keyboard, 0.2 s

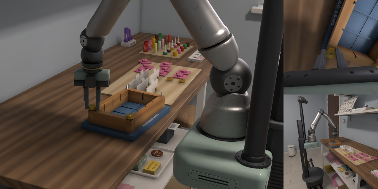R -143 559 1350, 0 100 0, 100 0 -3, 24. Base. Camera 639, 1 36 93, 100 -4 0

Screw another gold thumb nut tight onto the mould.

> e25 x6
